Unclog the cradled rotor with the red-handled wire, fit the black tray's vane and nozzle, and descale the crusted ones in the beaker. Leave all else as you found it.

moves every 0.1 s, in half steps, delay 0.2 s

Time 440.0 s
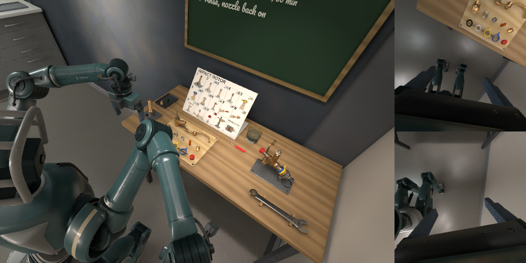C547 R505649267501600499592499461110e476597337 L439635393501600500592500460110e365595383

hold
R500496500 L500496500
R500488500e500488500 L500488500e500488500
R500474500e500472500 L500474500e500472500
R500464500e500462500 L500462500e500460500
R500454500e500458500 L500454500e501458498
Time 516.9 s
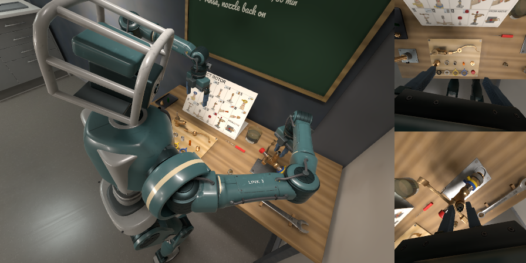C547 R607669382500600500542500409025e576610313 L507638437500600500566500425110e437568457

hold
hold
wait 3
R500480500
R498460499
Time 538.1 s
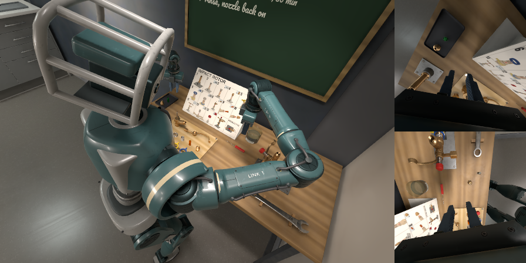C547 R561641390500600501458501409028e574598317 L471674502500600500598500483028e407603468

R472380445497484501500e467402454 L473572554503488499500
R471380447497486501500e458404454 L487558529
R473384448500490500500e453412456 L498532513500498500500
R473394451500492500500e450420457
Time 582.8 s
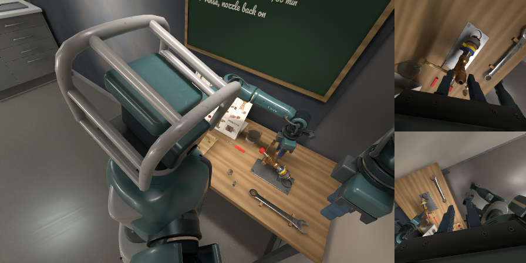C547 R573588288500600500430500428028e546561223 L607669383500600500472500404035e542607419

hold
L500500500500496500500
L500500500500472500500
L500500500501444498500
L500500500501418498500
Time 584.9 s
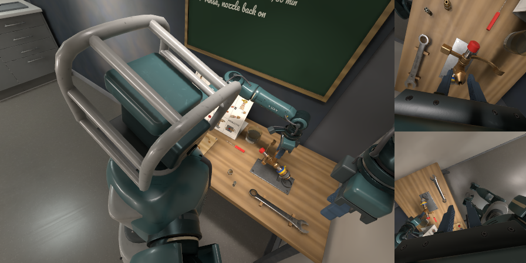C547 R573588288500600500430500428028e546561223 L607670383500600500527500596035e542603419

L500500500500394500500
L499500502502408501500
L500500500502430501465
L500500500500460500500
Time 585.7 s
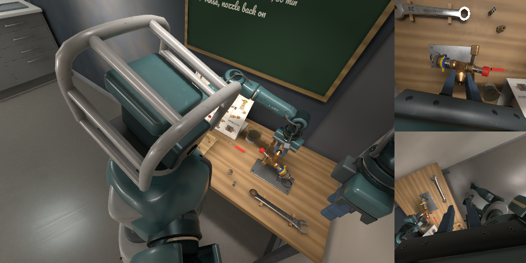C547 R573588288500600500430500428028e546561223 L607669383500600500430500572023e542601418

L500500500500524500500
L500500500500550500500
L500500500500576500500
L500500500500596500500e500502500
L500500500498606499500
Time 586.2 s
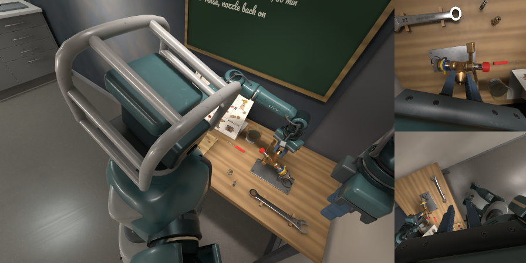C547 R573588288500600500430500428028e546561223 L607669383500600500458500591023e542602418

L500500500498610499500
L500500500498610499500
L500500500498608499500
L500500500498608499500e499502502
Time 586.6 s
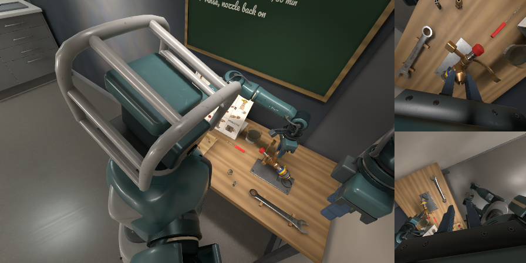C547 R573588288500600500430500428028e546561223 L607669383500600500527500596023e542602418

L500500500498610499500
L500500500497610501500
L500500500497608501500
L500500500497608501500
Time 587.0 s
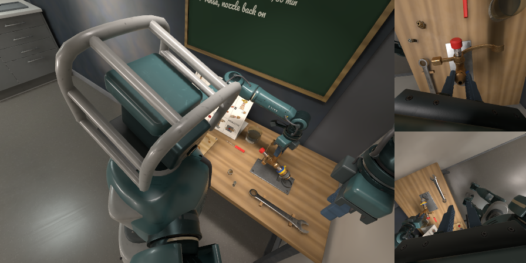C547 R573588288500600500430500428028e546561223 L607669383500600500593500537023e542604419

L500500500500610500500
L500500500498610499500e503500499
L500500500497604501500
L500500500500586500500
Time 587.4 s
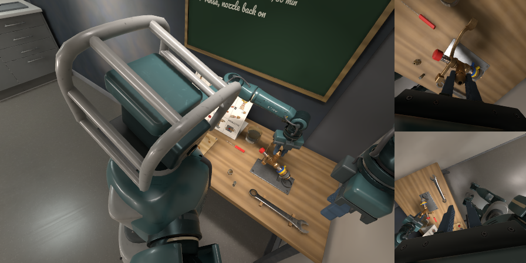C547 R573588288500600500430500428028e546561223 L607670383500600500594500467023e542605419

L500500500500562500500
L500500500500534500500
L500500500500512500500
hold
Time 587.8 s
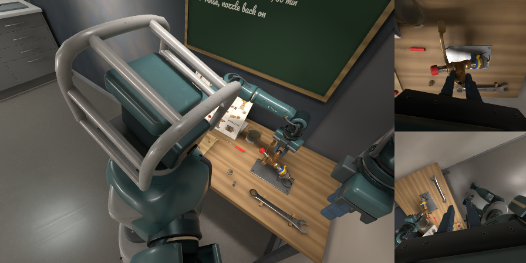C547 R573588288500600500430500428028e546560223 L607670383500600500562500422023e542606419

hold
L498500499500502500513
hold
hold
hold
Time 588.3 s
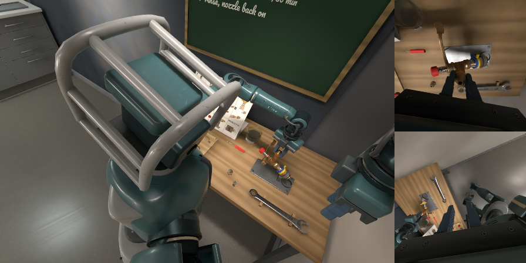C547 R573588288500600500430500428028e546561223 L607670383500600500561500421028e542606419

L502490501
L502472501
L501456498500500500509
L499444497500498500500
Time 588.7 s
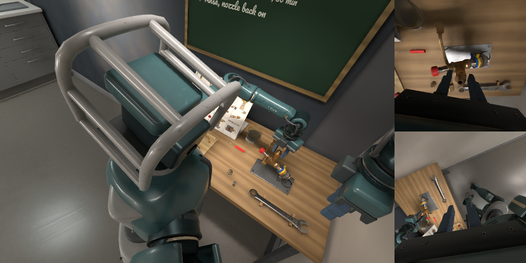C547 R573588288500600500430500428028e546561223 L607669383500600500560500420036e542605419

L498448486500490500500
L500462464500478500500
L501486445500462500500
L502512434502442501500
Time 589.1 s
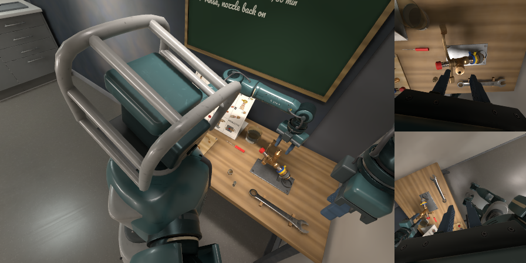C547 R573588288500600500430500428028e546560223 L607658382500600500563500422045e541601419

L501534431502428501500e527502460
L501544431500424500500
L499550435500422500500
L500554437500422500500
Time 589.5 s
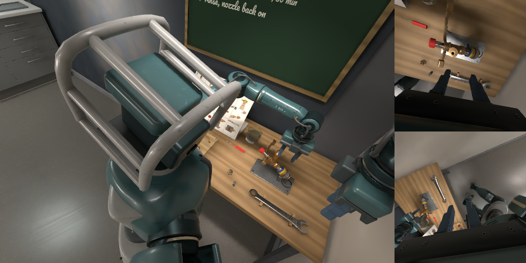C547 R573588288500600500430500428028e546560223 L607660368500600501588500453045e546600411

L502554438500422500500
L500554437500422500500
L499554439500422500500
L501556440501420498500
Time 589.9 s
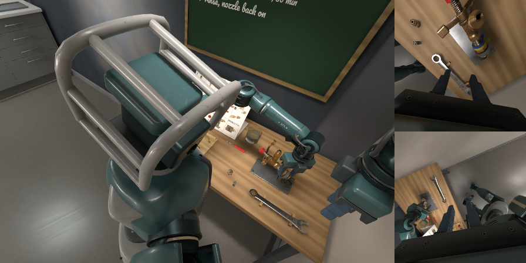C547 R573588288500600500430500428028e546560223 L607671354499600500600501509045e552604402

L501558440501424498500
L501560440500434500500
L501556445500450500500
L500546455499470497500
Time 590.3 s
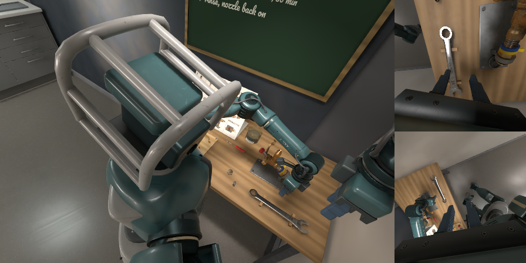C547 R573588288500600500430500428028e546560223 L607683341500600500578500563045e556610392

L499530470499488497500
L500512487
L501502498500500500500
hold
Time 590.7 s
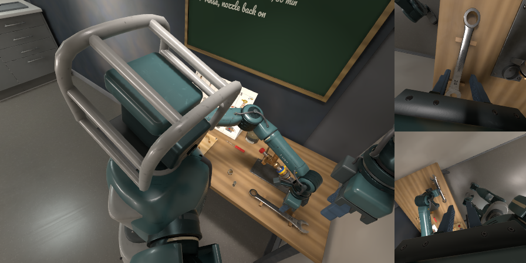C547 R573588288500600500430500428028e546560223 L607693331500600500560500580045e557617382

hold
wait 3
L501520498
L499542497
L499552497
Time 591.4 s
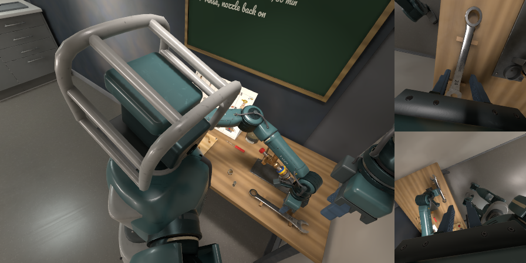C547 R573588288500600500430500428028e546560223 L608694331500600500560500580045e557618382

L500546500
L500540500
L500534500
L500526500
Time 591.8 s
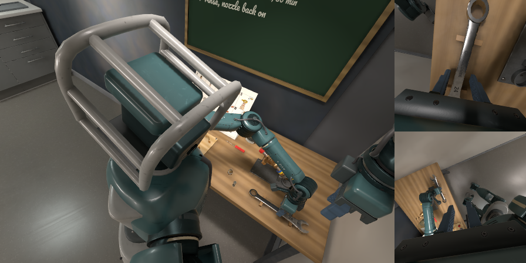C547 R573588288500600500430500428028e546560223 L607704330500600500560500580045e557624379

L500520500
hold
hold
hold
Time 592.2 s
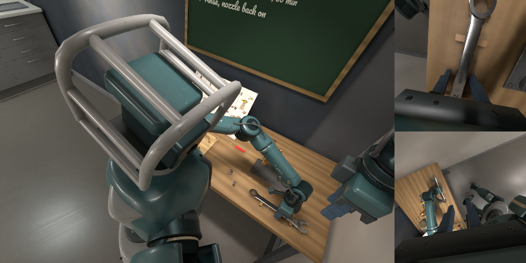C547 R573588288500600500430500428028e546560223 L608709330500600500560500580045e557626378

L500500500500500500460
L500500500500500500460
L500500500500500500460
L498500499500500500466
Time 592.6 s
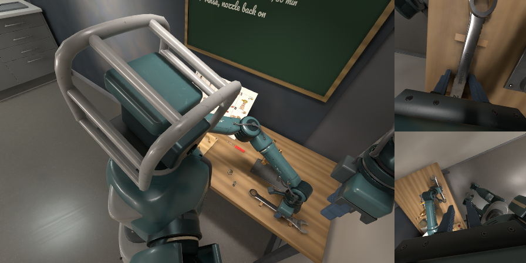C547 R573588288500600500430500428028e546560223 L608710330500600500560500580038e557627378

hold
hold
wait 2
L500482500
L500464500e504470509
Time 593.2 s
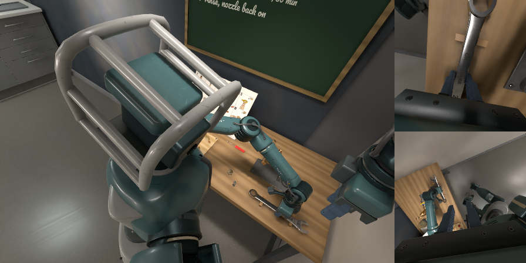C547 R573588288500600500430500428028e546560223 L607710330500600500560500580025e557627378

L500442504500498500500
L493430510500494500500
L480416521500480500500
L468410533500466500500
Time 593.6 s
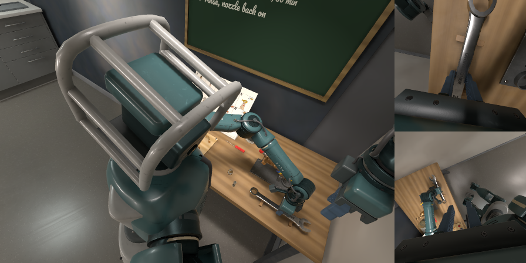C547 R573588288500600500430500428028e546560223 L607701331500600500559500581025e557619382

L459410542500456500500
L453416548501450503500
L451422552501448503500
L448424554502448501500
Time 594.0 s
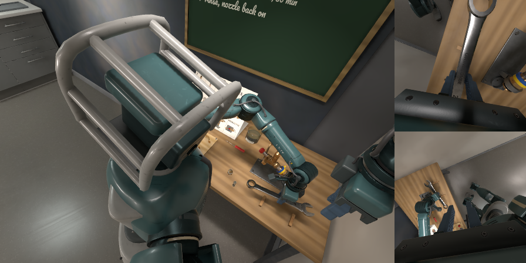C547 R573588288500600500430500428028e546560223 L601684337501600500540500592025e555608393

L444426557500448500500
L443430559499448502500
L442438561501448503500
L442450561502452501500e442462561
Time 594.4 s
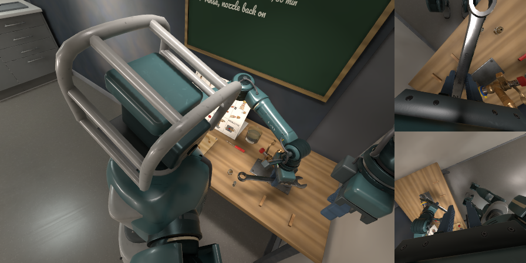C547 R573588288500600500430500428028e546561223 L588666350501600500497500600025e545594412

L446478553500462500500
L456506543499474502500
L475530528501486503500
L488538514502492501500
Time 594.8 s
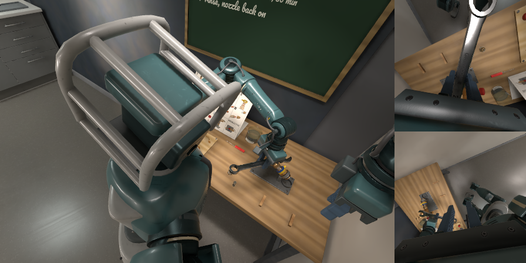C547 R573588288500600500430500428028e546561223 L576659362501600500466501594025e534590424

L496526504
hold
L500500500
hold
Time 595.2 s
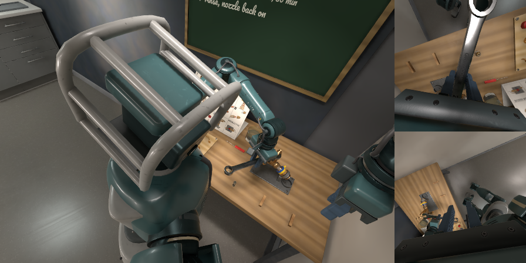C547 R573588288500600500430500428028e546561223 L574665365500600500461500592025e533593425

hold
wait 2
L502508501
L504518502
L505522503
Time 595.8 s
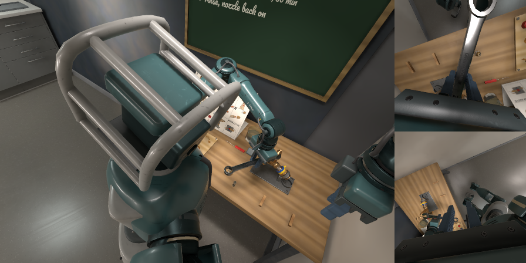C547 R573588288500600500430500428028e546561223 L574665365500600500461500592025e533593425

L505520503
L505514503
L505510503
L504506502500498500500
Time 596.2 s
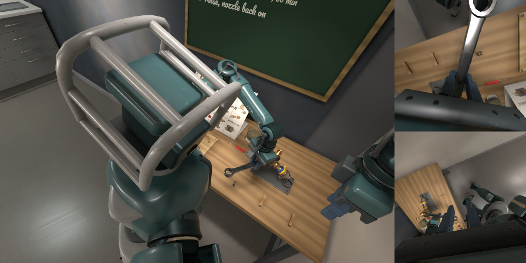C547 R573588288500600500430500428028e546561223 L575670365500600500461500592025e534595425

hold
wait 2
L502498501
L504498504
L508498506
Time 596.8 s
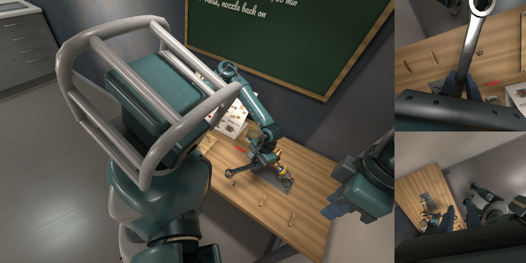C547 R573588288500600500430500428028e546561223 L576671366500600500460500592025e535596425

L508498506
L508498506
L512498508
L510498507
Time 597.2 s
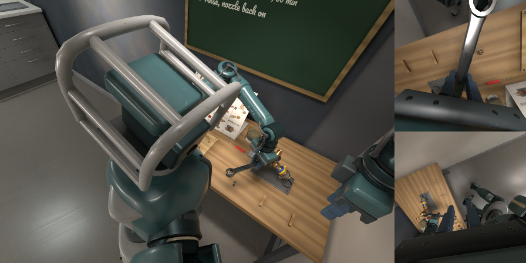C547 R573588288500600500430500428028e546561223 L577671367500600500460500592025e535596425

L508498506
L508498506
L510498507
L510498507
